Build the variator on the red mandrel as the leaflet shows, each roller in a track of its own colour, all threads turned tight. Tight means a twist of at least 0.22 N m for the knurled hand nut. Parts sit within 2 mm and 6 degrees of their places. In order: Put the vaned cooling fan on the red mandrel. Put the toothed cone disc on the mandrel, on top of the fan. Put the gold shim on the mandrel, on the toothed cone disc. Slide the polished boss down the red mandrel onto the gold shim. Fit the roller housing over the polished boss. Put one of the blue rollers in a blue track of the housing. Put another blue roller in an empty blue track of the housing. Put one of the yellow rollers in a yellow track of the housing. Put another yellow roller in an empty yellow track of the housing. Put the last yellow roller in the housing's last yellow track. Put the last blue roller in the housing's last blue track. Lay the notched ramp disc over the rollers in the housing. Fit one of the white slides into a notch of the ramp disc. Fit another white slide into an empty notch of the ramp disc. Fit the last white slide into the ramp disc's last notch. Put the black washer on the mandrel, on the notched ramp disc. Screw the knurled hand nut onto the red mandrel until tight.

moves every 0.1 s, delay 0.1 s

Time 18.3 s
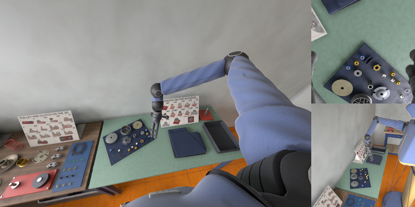C544 R501679371500600499470499405152t500408677i515590678m485590678e600552381

hold
R499499498
hold
hold
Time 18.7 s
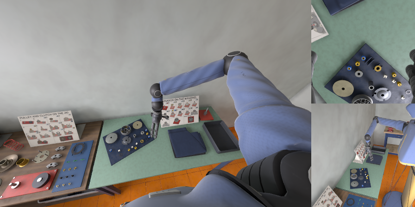C544 R501679371500600500470500405152t500408677i515590678m485590678e599552381

hold
hold
R499498498
R498497497
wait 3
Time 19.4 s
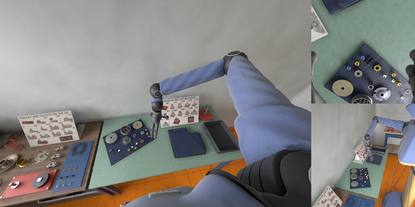C544 R501679370500600500470500405152t500408677i515590678m485590678e599552381

R494499503t500508500i500492500m500492500
R486500509500499500500t500512500i500488500m500488500e490498504
R475509517t500511500i500489500m500489500
R466518524500498500500t500509499i500490499m500490499
R460521529t500507500i500489500m500489500
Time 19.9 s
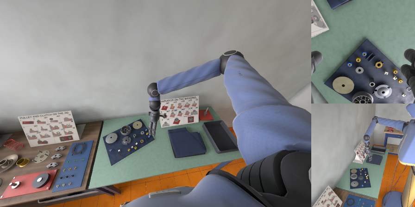C544 R495681375500600500471500404138t500419677i515579679m485579679e593552383

R457518531500498501500t500506500i500496500m500496500e460512509
R457518531501498501500t500506500i500495500m500495500
R458521530501498501500t500499500
R460527529501498501500t500510502i500487501m500487501
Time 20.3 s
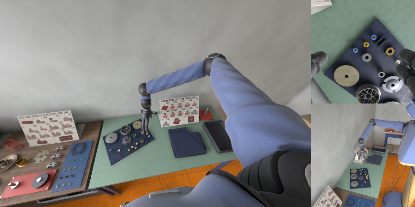C544 R479689387500600498474498404122t500427677i515571678m485571678e576556386

R462532528501498501500t500502500i500499500m500499500
R464535526t500508500i500494500m500494500
R465538525501498500500t500498498i500505499m500505499e454525498
R467537523t500498499
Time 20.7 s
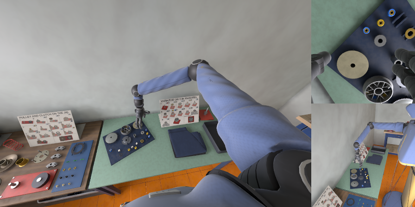C544 R463702400500600498476498403111t500432678i515565679m485565679e558566388

R470534522502498501500
R478527516
R485518511
R492509505
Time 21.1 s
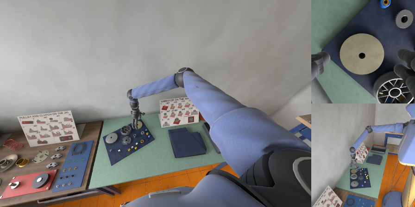C544 R451717409500600498478498402115t500430677i515568678m485568678e542576385

hold
hold
R499498498500500500500
hold
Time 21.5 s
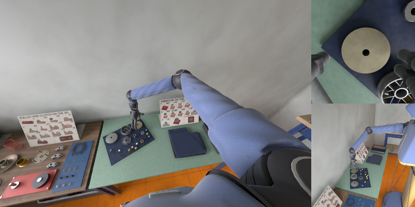C544 R449720410499600499478499402115t500430677i515568678m485568678e540578385

R499499499
hold
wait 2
R500499499
hold
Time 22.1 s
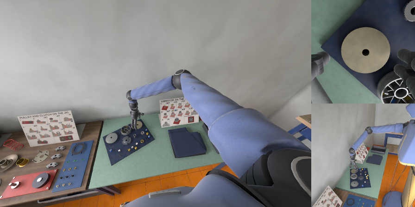C544 R449720410499600499478498402115t500430677i515568678m485568678e539578385

hold
hold
R501507496
R501515493
R501518493
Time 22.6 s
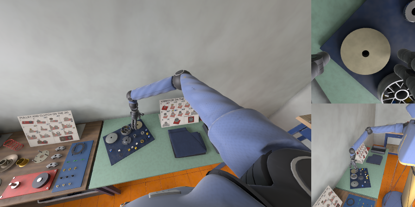C544 R449722410499600498478498402115t500430677i515568678m485568678e539579385

R500515497
R500508499
R500502499
hold
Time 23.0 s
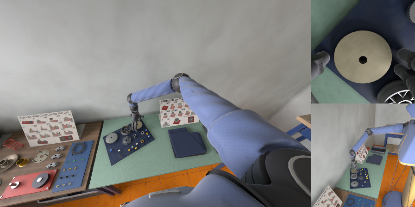C544 R449727409499600499478499402116t500430677i515568678m485568678e538583384

hold
Rt500507500i500494500m500494500
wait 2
Ri500494500m500494500
Rt500503500i500494500m500494500
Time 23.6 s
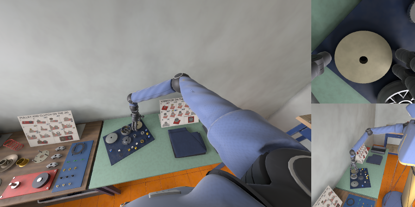C544 R449727409499600499478499402107t500434676i515563678m485563678e538583384

Rt500499500i500494500m500494500
Ri500494501m500494501
Ri500494501m500494501
Ri500494501m500494501
hold
Ri500495500m500495500
Ri500495500m500495500
hold
Ri500495500m500495500
hold
Ri500495500m500495500
Ri500495500m500495500
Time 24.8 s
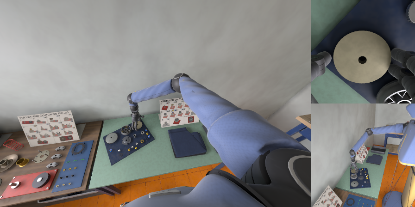C544 R449727409499600498478498402100t500433676i515556678m485556678e538583384

Ri500495500m500495500
Ri500495500m500495500
Ri500494500m500494500
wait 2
Ri500495500m500495500
Ri500495500m500495500
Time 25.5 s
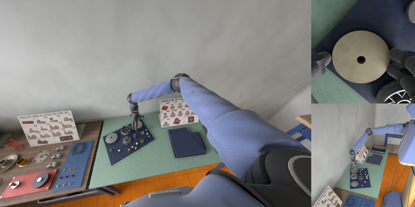C544 R449727409499600498478498402098t500433676i515553678m485553678e538583384

Ri500495500m500495500
Ri500495500m500495500
hold
Ri500495500m500495500
Rt500510500i500497500m500497500
Rt500514500i500494500m500494500
Rt500517500i500492500m500492500
hold
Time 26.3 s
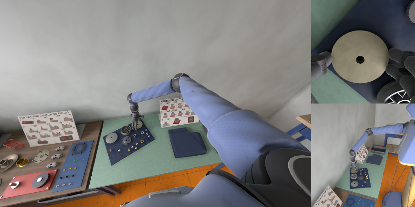C544 R449727409499600498478498402092t500438676i515552678m485552678e538583384

R500498499i500489500m500489500
R500494499
R500488499t500511500
R499481498
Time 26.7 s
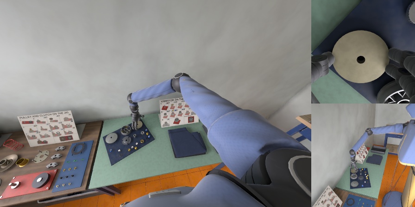C544 R449726409499600498478498402089t500440676i515551678m485551678e539583384

R499479499e500487503
R499481499
R500487499
hold
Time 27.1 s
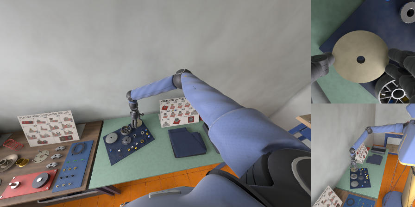C544 R449719409499600499478499402089t500440676i515551678m485551678e540577385

hold
hold
R503490496
R510482492500502500500
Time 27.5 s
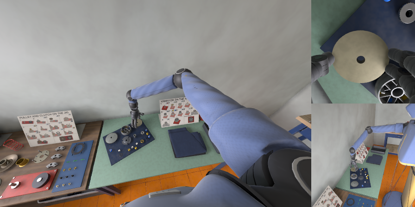C544 R450718409499600499478498402089t500439676i515551678m485551678e541576385

R524480486500505500500
R537484478500507500500
R545486474500508499500
R547486472500508499500e549492499
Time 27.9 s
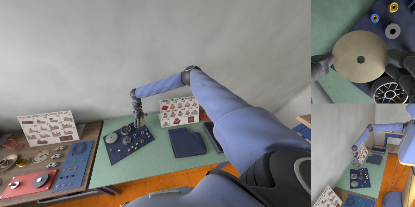C544 R461711402499600499471499404089t500439676i515551678m485551678e553573387

R547486471500509500500e550491497
R547485471499509500500
R547486471499509500500
R547486472499508499500
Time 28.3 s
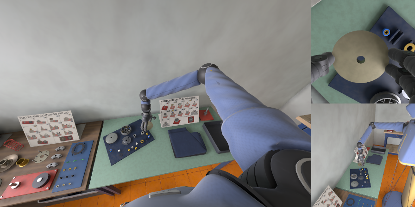C544 R481705391499600500459499409089t500439676i515551678m485551678e574569386

R549486474499508499500
R549486476499509499500e551490487
R550487479499509500500e551490484
R551488483499509500500e551491481
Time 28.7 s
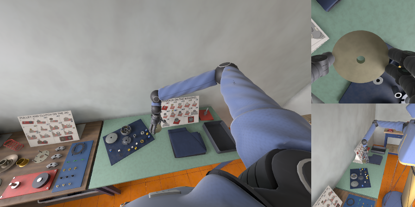C544 R501700381499600500448499415089t500439676i515551678m485551678e596566381

R555489488499510499500
R555491493499510499500
R555493498500509500500
R555493502500509500500e553492469
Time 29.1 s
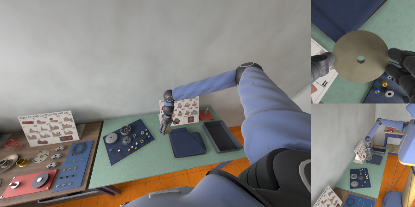C544 R524696377499600499437499423089t500439676i515551678m485551678e618562372

R555494507500509499500e546492470
R554495510500509499500e544492469
R554497512500509499500e541496468
R554496514500509500500e539494467
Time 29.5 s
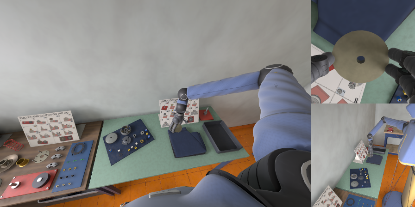C544 R547695381499600500427499432089t500439676i515551678m485551678e638559359

R554496515500508500500
R554496515500508499500
R554497514500509499500
R553497514500509499500
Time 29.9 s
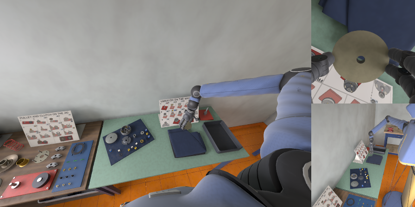C544 R569694388499600499419498441089t500439676i515551678m485551678e653557346

R554497514500509499500e524497472
R553496515501509500500e521494474
R553496515501509500500
R553496514500509499500
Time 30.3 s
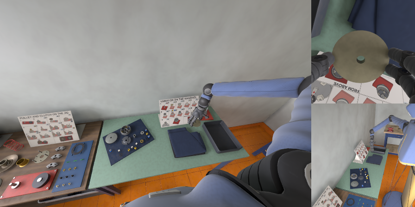C544 R591693395498600500412498452089t500439676i515551678m485551678e663555334

R554496515500509499500
R552496517501508499500
R551497520501509499500
R549497524500509499500e502498496
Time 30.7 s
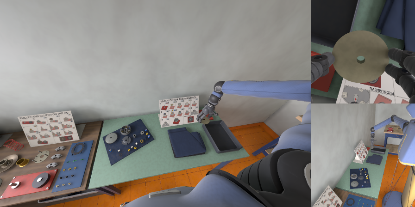C544 R614693403498600500407498463089t500439676i515551678m485551678e670555325

R545496529500509500500e497499505
R543496535501510500500e493499511
R539497539501510499500
R534496543501510499500
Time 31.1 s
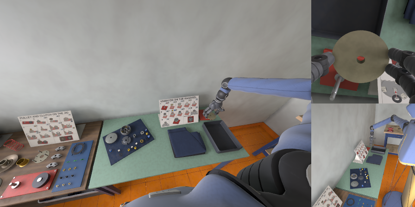C544 R633692416497600500403497477089t500439676i515551678m485551678e669555325

R528497546500509499500
R525497549501509499500
R521497550501509498500
R520497550501509498500e460510544
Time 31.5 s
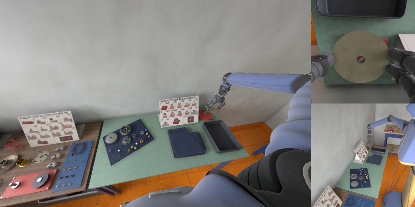C544 R645692436497600500401497490089t500439676i515551678m485551678e661556336

R517497549501508499500e455513547
R516497544501507499500e452515545
R512497534501506499500
R507497523501504498500
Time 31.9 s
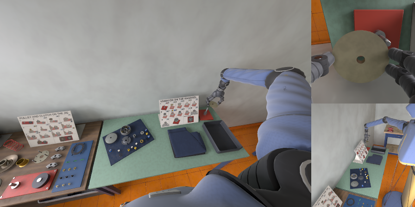C544 R653692455497600499400497501089t500439676i515551678m485551678e645560352

R503498510501502498500
R500498502
hold
hold
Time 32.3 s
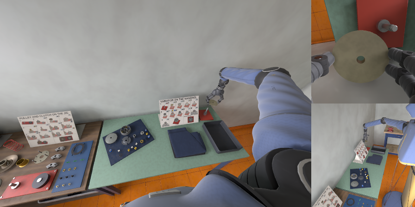C544 R655692460498600500400498504089t500439676i515551678m485551678e638562358

hold
R490498492
R482498484
R476498478500500501500
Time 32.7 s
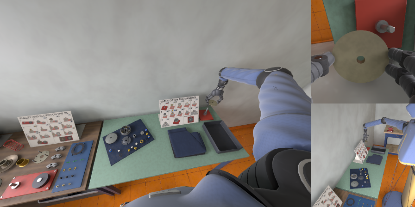C544 R652693459499600500400499504089t500439676i515551678m485551678e639562357

R474499476
R474499477
R476500480
R483503486
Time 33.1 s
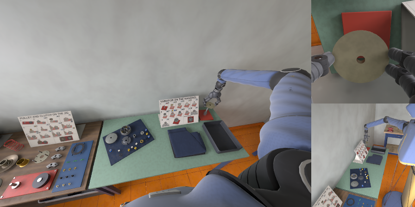C544 R642693450498600501400498504089t500439676i515551678m485551678e648559350

R492507493
R497507497
R498506498499501501500
R499505498
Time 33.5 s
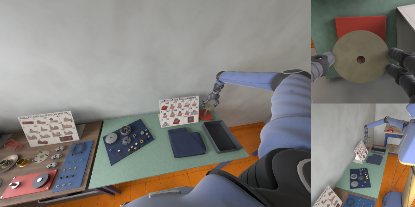C544 R639696448498600500400498504089t500439676i515551678m485551678e650560348

R499507498
R500511498
R499515499
R500516499e488512509
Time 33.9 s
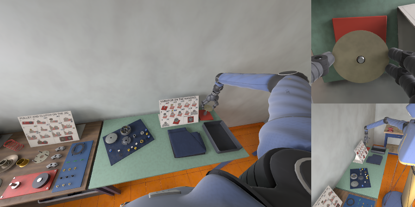C544 R639701448497600499400497505089t500439676i515551678m485551678e648563350

R500516499e488510508
R499515498
R499516498
R499516498
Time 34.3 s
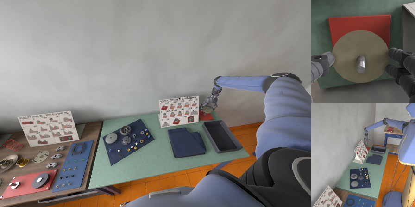C544 R639709447497600499400497505089t500440676i515551678m485551678e645566352

R500515499
R499513498501499500500
R499509498
R500504498
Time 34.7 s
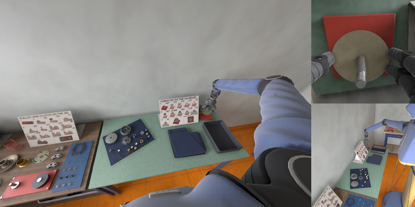C544 R639715448497600500400497504089t500440676i515551678m485551678e643570353

hold
hold
R499498498
hold
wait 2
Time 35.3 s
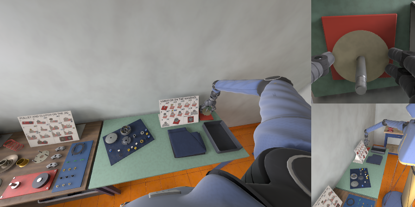C544 R639717447497600500400497504089t500440676i515551678m485551678e643571353

R499497498
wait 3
Rt500506501i500495500m500495500
Rt500499500i500499500m500499500
Rt500499500i500502500m500502500
Rt500498500i500503500m500503500
Rt500497500i500504500m500504500
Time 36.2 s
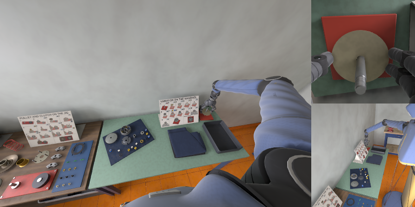C544 R639717447497600500400497504092t500437676i515552678m485552678e643571353

Rt500493500i500510500m500511500
Rt500489500i500516500m500516500
Rt500493500
Rt500497500
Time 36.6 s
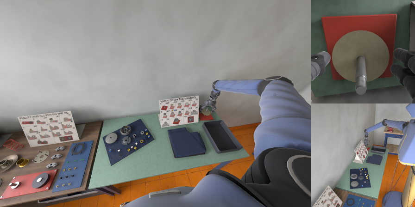C544 R639717447497600500400497504113t500429676i515564679m485564679e643571353

Rt500501500
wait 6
R499497499
hold
R499491498
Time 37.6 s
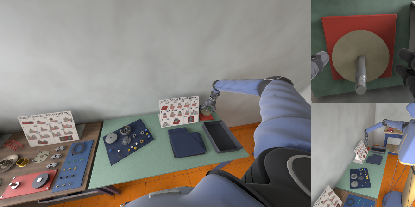C544 R639716447497600500400497504118t500429676i515569678m485569678e643571353

R499481498
R500468498
R499459498
R499453495500501500500e509480496
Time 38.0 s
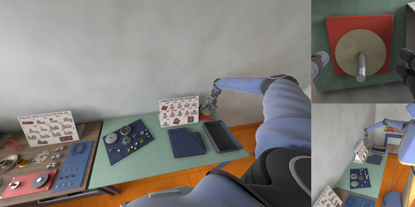C544 R639710447497600500400497504118t500429676i515569678m485569678e646567351

R498453490e512478492
R498462476499502500500
R497481457498504500500
R497493445499505500500
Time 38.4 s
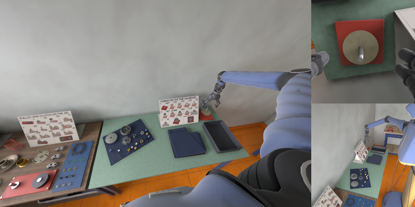C544 R639692443497600501400497506118t500429676i515570678m485569678e655557344

R497498440499505500500
R495499441499505500500
R491500442498506500500
R484500445498506500500
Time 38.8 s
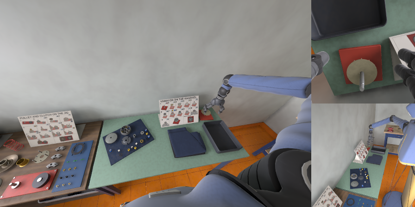C544 R637691420499600500401498513118t500429676i515570678m485569678e668556326

R476500447499506500500
R466500454499506501500e510497483
R458500462499507501500
R450499472499507500500
